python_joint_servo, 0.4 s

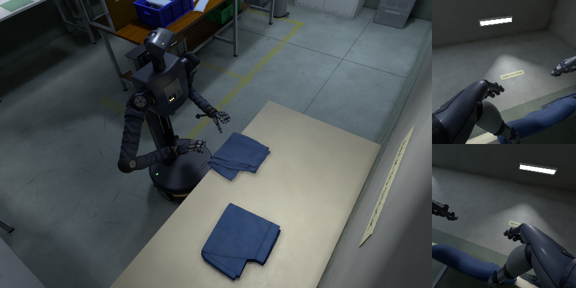R joints 46 56 -115 122 -94 -81 136, 404 -118 858, 83 50 -24, 28 0 96, 95, tips 15 -8 124, 21 102 125, 4 102 125, -12 103 122, -27 100 105. L joints -30 11 -14 121 -14 24 27, 404 80 857, 83 -50 -24, -28 -1 -96, 96, tips 15 9 124, 21 -102 125, 4 -102 126, -13 -103 122, -28 -102 104. Torso joints 616. Base. Camera 1153 -858 2147, -42 48 -77, 80 59 -7
right.servo_j([0.809, 0.975, -2.006, 2.123, -1.640, -1.415, 2.379])
right.gripper.move(0.095)
right.move_thumb(0.015, -0.008, 0.124)
right.move_index(0.021, 0.102, 0.125)
right.move_middle(0.004, 0.102, 0.125)
right.move_ring(-0.012, 0.103, 0.122)
right.move_little(-0.027, 0.100, 0.105)
left.servo_j([-0.521, 0.197, -0.252, 2.113, -0.246, 0.424, 0.468])
left.gripper.move(0.096)
left.move_thumb(0.015, 0.009, 0.124)
left.move_index(0.021, -0.102, 0.125)
left.move_middle(0.004, -0.102, 0.126)
left.move_ring(-0.013, -0.103, 0.122)
left.move_little(-0.028, -0.102, 0.104)
torso.move(0.616)
base.move(0.000, 0.000, 0.000)

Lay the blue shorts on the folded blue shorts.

right.servo_j([0.762, 0.876, -2.001, 1.949, -1.717, -1.494, 2.419])
right.move_little(-0.028, 0.101, 0.104)
left.servo_j([-0.479, 0.136, -0.240, 1.944, -0.282, 0.618, 0.435])
left.move_little(-0.028, -0.101, 0.104)
